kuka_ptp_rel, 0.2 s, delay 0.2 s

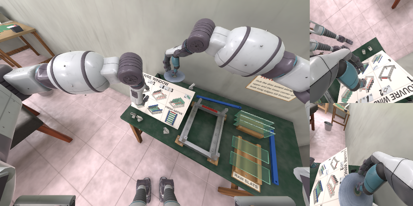R joints 84 50 -72 119 60 -70 40, 637 -94 335, 1 0 -100, 88 48 1, 31, tips 21 32 153, 33 81 154, 9 86 155. L joints 84 45 -83 134 67 -87 -120, 514 52 274, 68 -37 -63, 56 -29 78, 25, tips 21 -35 153, 34 -81 154, 9 -81 154. Torso joints 555. Base. Head 0 54. Camera 119 0 725, 58 0 -81, 0 -100 0

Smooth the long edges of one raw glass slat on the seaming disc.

R: PTP_REL {A1 -0.63, A2 0.57, A3 -0.14, A4 4.17, A5 -1.39, A6 -1.75, A7 3.60}
R: GRIP(16.3)
L: PTP_REL {A1 -0.21, A2 0.04, A3 -0.12, A4 -0.18, A5 -0.05, A6 0.18, A7 -0.16}
L: GRIP(25.7)
SET_torso({t1 0.9})
